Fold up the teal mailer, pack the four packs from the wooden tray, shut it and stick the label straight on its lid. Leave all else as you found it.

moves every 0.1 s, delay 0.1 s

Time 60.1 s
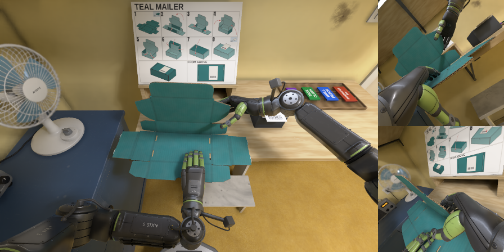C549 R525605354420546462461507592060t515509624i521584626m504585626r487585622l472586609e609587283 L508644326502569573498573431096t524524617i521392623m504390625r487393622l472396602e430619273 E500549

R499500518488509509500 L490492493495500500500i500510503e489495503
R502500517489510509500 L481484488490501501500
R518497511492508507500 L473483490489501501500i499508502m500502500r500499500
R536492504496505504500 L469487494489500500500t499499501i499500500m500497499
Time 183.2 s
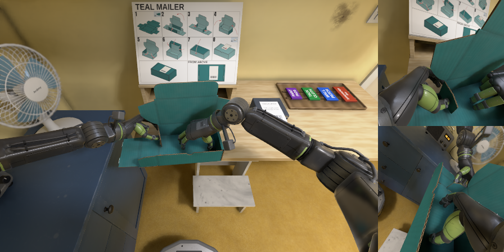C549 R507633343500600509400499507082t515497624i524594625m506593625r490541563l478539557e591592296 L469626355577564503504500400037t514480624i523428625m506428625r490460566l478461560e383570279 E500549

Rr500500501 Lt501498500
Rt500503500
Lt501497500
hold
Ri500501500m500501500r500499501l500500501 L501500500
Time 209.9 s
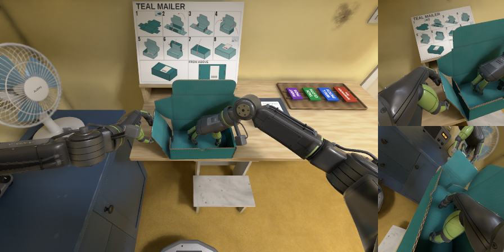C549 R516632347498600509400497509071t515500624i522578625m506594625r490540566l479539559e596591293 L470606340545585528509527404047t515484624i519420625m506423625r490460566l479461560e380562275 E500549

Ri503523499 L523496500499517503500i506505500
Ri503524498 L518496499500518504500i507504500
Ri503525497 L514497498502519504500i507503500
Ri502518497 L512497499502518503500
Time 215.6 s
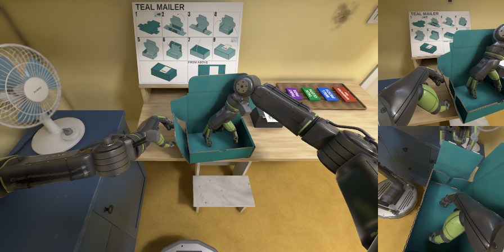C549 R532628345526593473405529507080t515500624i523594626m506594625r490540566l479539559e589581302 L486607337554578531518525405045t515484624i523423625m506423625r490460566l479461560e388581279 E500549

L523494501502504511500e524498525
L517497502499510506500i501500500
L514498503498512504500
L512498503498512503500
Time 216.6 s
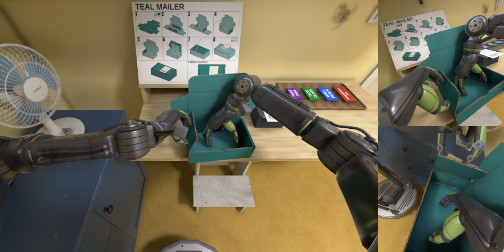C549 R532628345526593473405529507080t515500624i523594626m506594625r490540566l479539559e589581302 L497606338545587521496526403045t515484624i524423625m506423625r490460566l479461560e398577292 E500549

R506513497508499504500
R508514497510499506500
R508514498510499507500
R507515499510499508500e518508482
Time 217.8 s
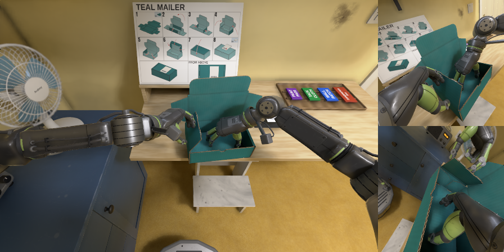C549 R533633346499600504400499509085t518497624i523594626m504599626r490540566l479539559e605588288 L498607339542590512469527409045t515484624i524423625m506423625r490460566l479461560e396572292 E500549

Rt495504501m502496500
R505514498t494504501m502496500
R507513498500499503500t494504500m501496500
R509513498500499504500 L502500500499501501500
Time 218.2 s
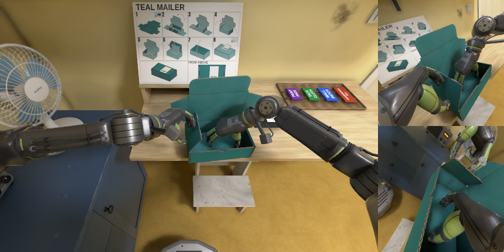C549 R533633346500600504400500509081t517498625i523594626m507594625r490540566l479539559e605588288 L498607339542590512468527409045t515484624i524423625m506423625r490460566l479461560e396572292 E500549

R509513498t493503500m499500500 L503502501500507503500
R508514498500499504500t493501500m499502500 L505503502502514505500e499485504
R508514498t493499499 L505504503503517505500e500481505
R508515499t493497499 L504504503503517505500
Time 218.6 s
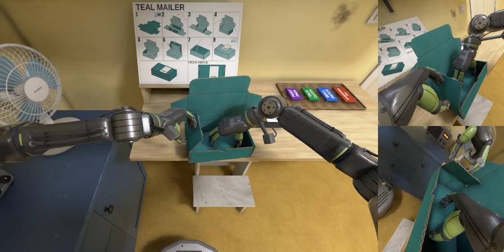C549 R535632346499600504400498509075t517504625i523594626m506593625r490540566l479539559e606588287 L499608339539592508458526413045t515484624i524423625m506423625r490460566l479461560e396568293 E500549

R507515499t493494499 L504504502503517506500
R507515499t492492499 L505505502503517506500
Rt492490499 L505505503503517505500
Rt492489499 L504506503504517505500
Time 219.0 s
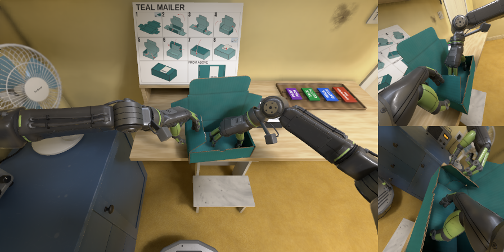C549 R536632346498600504400498509072t516507625i523594626m506594625r490540566l479539559e607588287 L500610339533594503435525429045t515484624i524424625m506423625r490460566l479461560e397560296 E500549

Rt492487498 L504506503504517505500
Rt491485498 L504506503504515504500i500499500
Rt491484497 L504504502502509503500
Rt491483497 Le503496503
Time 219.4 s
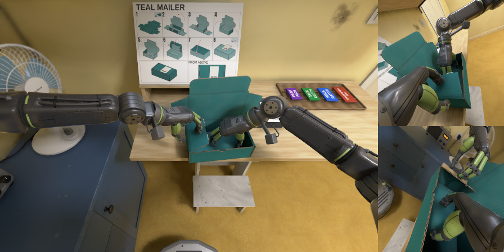C549 R536632346498600504400498509073t516506625i523594626m506594625r490540566l479539559e607588287 L500612340527596502418524449045t515484624i524424625m506423625r490460566l479461560e401552300 E500549

Rt491483496 L502501500500501501500
Rt491482496
Li500501500
hold
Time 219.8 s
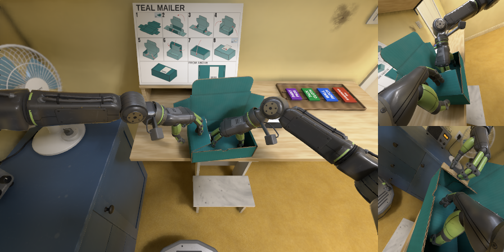C549 R536633346498600504400498509083t512496623i523594626m506594625r490540566l479539559e607588287 L501613340526596501416524451046t515484624i524422625m506423625r490460566l479461560e401552300 E500549

Rt499497500
Rt502501501
Rt503504501 L502501501500501500500
Rt504506501m500500501 L507503503501506502500
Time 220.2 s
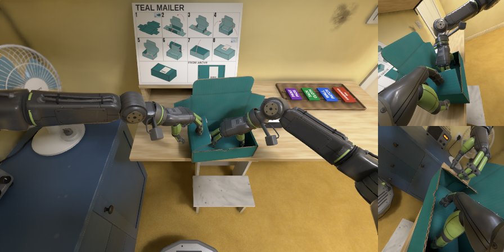C549 R536634346497600504400497508091t508489622i523595626m506594625r490540566l479539559e607588286 L500613340526596501416523451045t515484624i524423625m506423625r490460566l479461560e401552300 E500549

Rt506508502 L513506505503512504500
Rt507509502i501499500 L511508505504515505500
Rt508510502 L506508503504516504500i500498501
Rt508511502m499497501 L502508502505517504500m500498501
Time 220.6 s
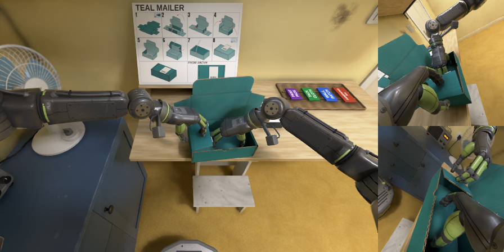C549 R537633346498600505400497508089t510491623i524595626m507596625r490540566l479539559e607588286 L503615342522598501409521465044t515484624i524424625m506425624r490460566l479461560e405555303 E500549

Rt508512502 L501508502505516504500
Rt509512502i499500500m499496501 L501505501503510502500m500497501
Rt509513501m499495500 Lm500497501
Rt510513501m499494500 Li500500499
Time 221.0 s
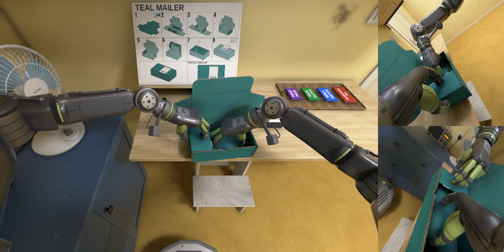C549 R537633346498600505400498507088t511493623i524594625m507597626r490540566l479539559e607588286 L504618343518598502402518487045t515484624i524423626m506424625r490460566l479461560e408561304 E500549

Rt510514501 Lm500498501
L500500500500500501500t500495500i500506500m500503501
Rt510514501m499496500 L500503500500500503500i500504500m500504500
L501506500499500505500i500505500m500505500
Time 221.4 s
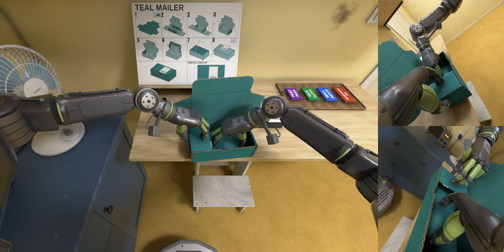C549 R537633346499600505400498507085t512495623i523594625m506595625r490540566l479539559e606588286 L504618343517598502402517487044t515483624i524424625m506423625r490460566l479461560e408561304 E500549

Rt511515501 L500506500499500505500t500496500i500505500m500506500
L498505499500500504500t500501500e504492503
Rt512516501 L497505499500500504500i500505500m500506500e503495502
Rt512517501m500498501 L496505499499500504500t500499500i500502500m500502499e502498501
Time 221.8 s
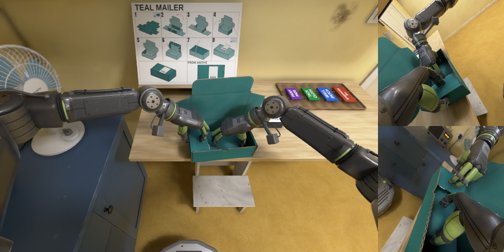C549 R537633346499600505400499507083t513495624i523594625m506593625r490540566l479539559e606588286 L503620343511599502401511487035t515479624i524430626m506427626r490460566l479461560e410558305 E500549

Rt512517501i501500500 L496505499499500503500t501492499i500504499m500504498r500499499l500500499e502497501
Rt512518501m501499501 L496505499499500503500r500499498l500500498
L496504499500500504500
Rt512519501m501500500 L495503499500500504500r500500498l500500498
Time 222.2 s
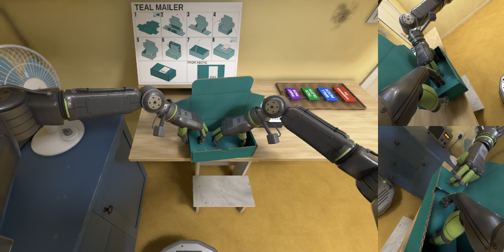C549 R537633346499600505400498507083t514496624i524594625m506593625r490540566l479539559e606588286 L502622342506600501401506487029t516474624i524431625m507429625r490459565l479461559e412557306 E500549

L495503499500500504500
Rt512520501 L495503499499500503500
R497513495i499500500m500501500 L497502499499500502500t500497500i499504500m500503500r500500499
L499501500500500501500
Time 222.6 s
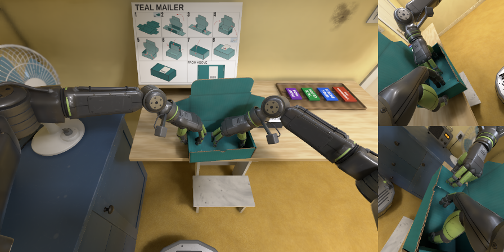C549 R537633346499600505400499507080t518499624i524594625m507593625r490540566l479539559e606588286 L501623342501600500401501487026t516472623i524433625m506431624r490460563l479461557e413556307 E500549

Rt507518501m499501500
Rt506518501m499501500 Li500503499
hold
Rt505517502m500501500 L499501500
Rt504517502
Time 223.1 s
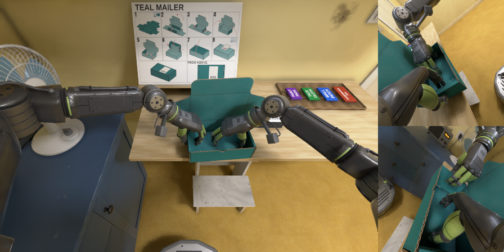C549 R537633346500600504400499508080t518500624i523594625m506594625r490540566l479539559e606587286 L501623342500600500401500487023t516471624i524434625m507432625r490460563l479461557e413555307 E500549

hold
Rt503517501
hold
Rt503517501
Rt502517501 Lt500496499i500504499m500503499
hold
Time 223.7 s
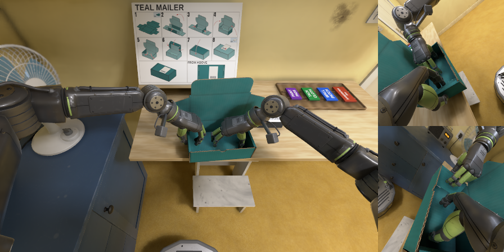C549 R537633346500600504400500508080t517500625i523594625m506595625r490540566l479539559e606587287 L501624342500600500401500487023t516471624i524434625m507433625r490460563l479461557e413555307 E500549

Rt502516500 Lm500503500
Rt501516500 Lt500496499i499504500
Lt500494499i499505500m499504500l500499499
Lt500493498i499506499m499504499r500499499
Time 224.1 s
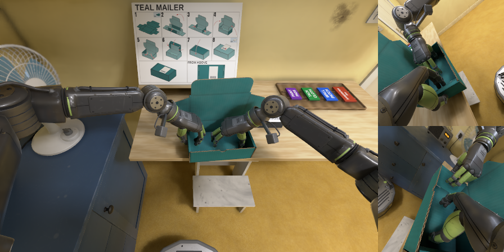C549 R537633346500600504400499508080t517499624i523594625m506595625r490540566l479539559e606587287 L501624342500600500401500487021t516470623i524435625m507434625r490460563l479461557e413556307 E500549

Rt501517501 Lt500491498i499507498m500505498
Rt500517501 Lt501489497i499507498m500506498r500499499l501500499
Lt501489497r500500499
Lt501488496i499507498r500500498
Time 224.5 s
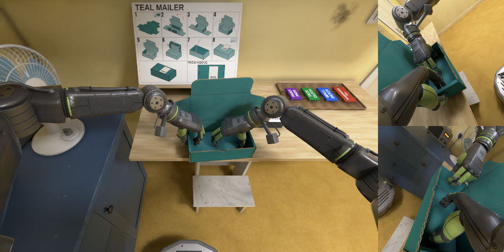C549 R537633346500600504400499508080t517499624i523594625m506595625r490540566l479539559e606588286 L501624342500600500401500487017t516469623i523437625m506436624r490459562l478460556e413556307 E500549

Rt500517501 Lt501487496i499507498m500505498l500500499
Lt501486496i499507498m500505498
Rt499517501m501500500 Lt501485496i499507498m500506498
Lt501484495i499508498r500499499l500500499
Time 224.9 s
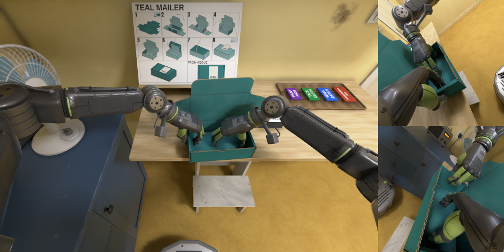C549 R537633346500600504400499508081t516499624i523594625m506594625r490540566l479539559e607588286 L500624342500600500401500487014t516467623i523439625m506438624r490459560l479460554e413556307 E500549

L501500499504501500500t502483495i499509498m499507498
L501502498509501501500t502481494i499510497m499508497l500499499
L501503497511501501500t502480493r499500499
Rt499518501 L501505496511501501500t502478492i498510496l500499499
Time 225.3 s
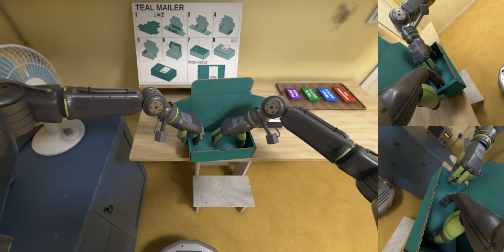C549 R537633346500600504400499508081t516499624i523594625m507594625r490540566l479539559e607588287 L501624342499600509401500488013t516467623i524440625m506439624r490458559l478459553e413554307 E500549

L501507496510501501500t502477491i498511496m500508496r500500499
L500509496510502502500
Rt499518501m499500500 L500511496510502502500t503475490i499511496m500508496r500499499
L500513496510501502500t504474489i499512496l501500499
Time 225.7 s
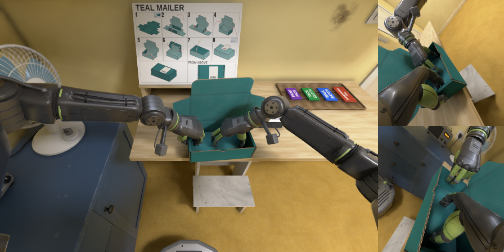C549 R537633346500600504400499508081t515499624i523594625m507594625r490540566l479539559e607588287 L501624342498597526401501490012t515468623i523440625m506440624r490458558l478459553e412551307 E500549

L500515496510501502500i498513495m500510495r500499499
L500517496509501502500e497520498
L499517497506500501500t504472489i498513496r500500499l500500499e499514499
Le501509500
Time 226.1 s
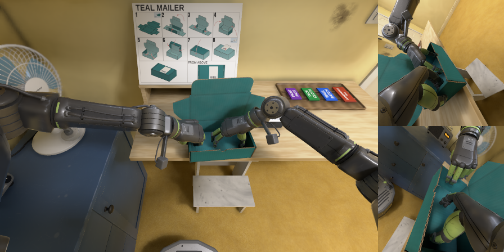C549 R537633346500600504400499508081t514499624i523594625m506594625r490540566l479539559e607588287 L501624342497591541400502490012t514469623i522441624m507442623r490457557l479459552e410554306 E500549

Rt501518501 L498514499
L497513499
Rm501500500 L497512499498500502500
L496511499
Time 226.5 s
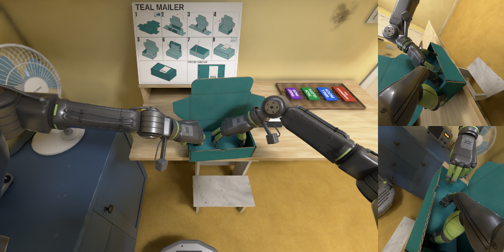C549 R537632346500600504400499508080t514499624i523594625m506594625r490540566l479539559e607588287 L501624342498591542401502490013t513469623i522441624m507442623r490457557l478459551e409554306 E500549

Rt501518501
hold
Rt501518501
Rt502518501
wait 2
L497508499497500502500
L497505499496500502500
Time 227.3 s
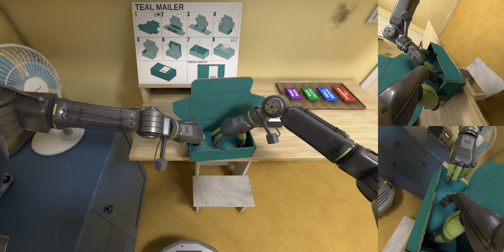C549 R537632346500600504400499508080t515500624i523594625m507594625r490540566l479539559e607587287 L501624342498591542401502490013t513468623i523441625m507441623r490457557l478459551e409554306 E500549

Rt501517501 L498503499496500501500
L498500499496500501500
L499497499497500501500
L499495500497500501500i498515494m498511495r500499499
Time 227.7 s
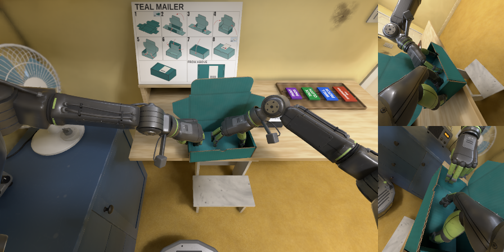C549 R537632346500600504400500508080t516500624i523594625m507594625r490540566l479539559e607587287 L500623341497593537401501490012t514467623i523440625m507441624r490457557l478459551e410551305 E500549

Rm499500500
hold
L500497500
Rt499517501 Lt502473489
Ri501500500
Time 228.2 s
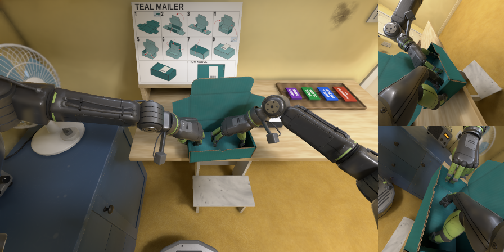C549 R537632346499600504400499508080t516500624i523594625m506594625r490540566l479539559e607587286 L500623341497594534400500490012t515467624i523440625m505441623r490457556l478459551e410549306 E500549

L499498500
Rm499500501
hold
R498512497
R498503497
R497493497500501503500t499516501 Lt501473488
R493491498497506503500
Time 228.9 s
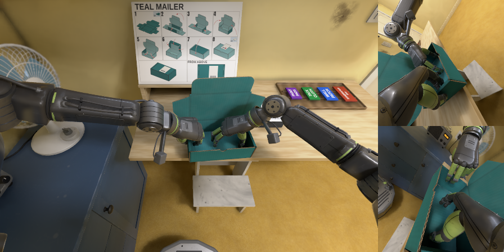C549 R537632345499600503400498508077t515503625i524595625m505595626r490540566l479539559e607587286 L500622341497594534400500490012t515468624i523440625m505441623r490457556l478459551e410549305 E500549

R491493498493511503500t500496500m501500500
R490496497492514503500t500487499
R490497497491515502500t500486499
R491497498491514502500
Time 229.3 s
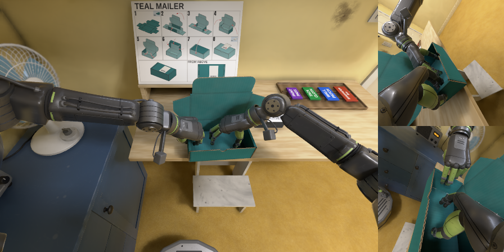C549 R534629344495600495403496523071t514509625i524595625m506595626r490540566l479539559e607587285 L500622340497594534400500490012t514468624i523440625m505441623r490457556l478459551e410548304 E500549

R491498499491514503500t501495499
R490498499491514504500
R491498499491514504500
R492499498491514504500
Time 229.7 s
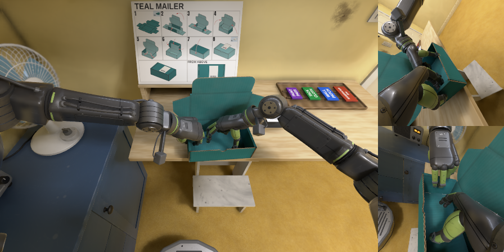C549 R530629343488598483410497544080t515500624i524595625m506595626r490540566l479539559e606588286 L500622340497594534401500490012t514468624i523440625m505441623r490457556l478459551e410548305 E500549

R491499498491514504500e500500500 Lt500473489i498515494m501509496
R491498499492514504500
R492499499492514505500
R492500499492513506500
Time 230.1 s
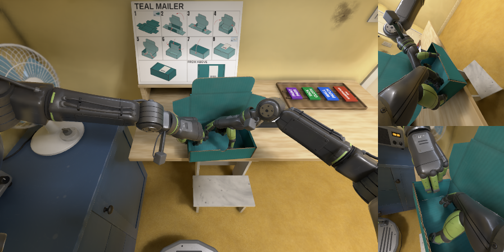C549 R526628342478594473422500563081t515499624i524595625m506595626r490540566l479539559e606589285 L500622340497594534401500490012t514468624i523440625m506441623r490457556l478459551e410548305 E500549

R492499499492513506500
R492499498492514507500
R492499498492514507500
R492500499492513507500
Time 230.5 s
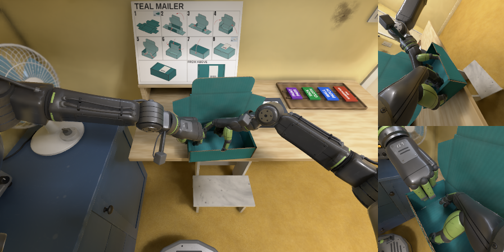C549 R522628342463587468437502578081t515499624i524595625m506595626r490540566l479539559e606591283 L500622340497594534401500490012t514468624i523440625m507441624r490457556l478459551e410548305 E500549

R492500499493513508500
R492500498493513508500
R492500498493512508500 L500499499500500500500
R490500498496508505500 L499499499500500496500
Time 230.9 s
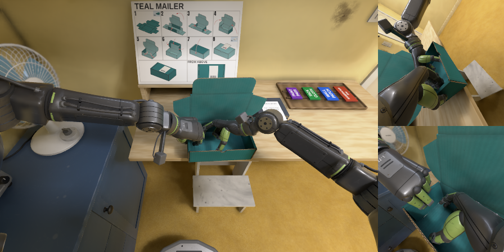C549 R518628342447578467453506588080t515499624i524595625m506595626r490540566l479539559e606594280 L500622340497594534401500490012t514468624i523441625m507441624r490457556l478459551e410548305 E500549

R488500497t500500501 L498499499499500492500
R487500497 L497499498498500490500
R488500497 L497498498499500490500
R491499497 L500498498500500494500
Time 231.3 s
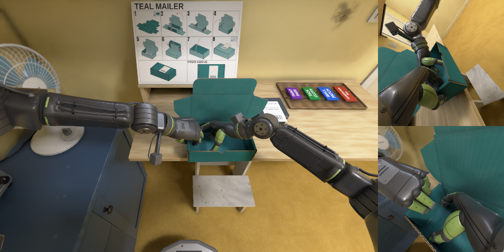C549 R513629341441574468460507591080t515499625i523594625m506595626r490540566l479539559e605596280 L500622340506594533401510489012t513468624i523441625m507441624r490457556l478459551e406551302 E500549

hold
Rt500499499
Rt501498499i502502500
Ri502503500
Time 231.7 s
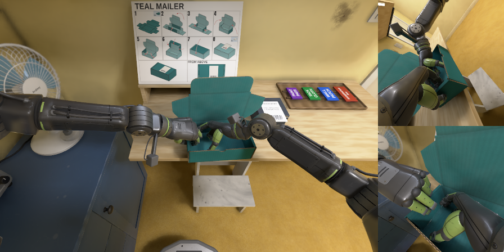C549 R512628341441574469460507592078t515501625i522593626m506595626r490540566l479539559e604597280 L499622340511594532402515489010t513467623i523442624m507442623r490457556l478459551e404553301 E500549

Ri503503499
Rt501497499
hold
Ri503503500
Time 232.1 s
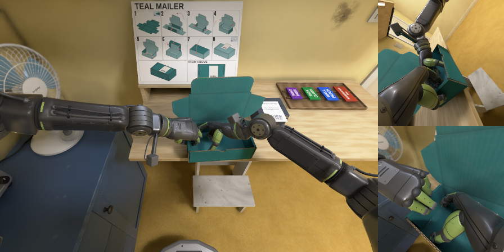C549 R512629341441574469460507592078t514501624i523593625m506595626r490540566l479539559e604597280 L499622340511594532402515489010t513467623i523442624m507442623r490457556l478459551e404553301 E500549

hold
Rt501496500i503504500
hold
hold
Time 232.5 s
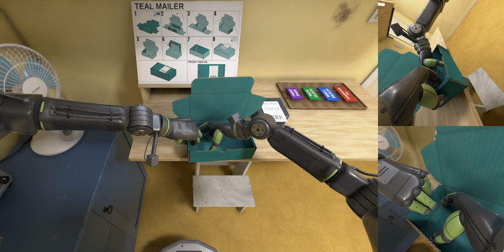C549 R512629341441574469460507592079t514500624i524593625m506595626r490540566l479539559e604597280 L499622340511594532402515489009t513467623i523443624m507443623r490457556l478459551e404553301 E500549

Rt502496500
hold
Rt503496500i501504500
hold
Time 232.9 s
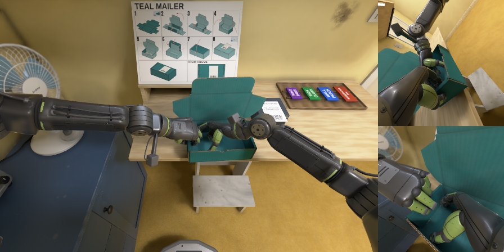C549 R512629341441574469460507591079t514500624i524594625m506595626r490540566l479539559e604597280 L499622340511594532402515489008t513466623i522443624m507443623r490457556l478459551e404553301 E500549

hold
Ri501505499 Lt502474489i499511496m499507497
hold
R495499498
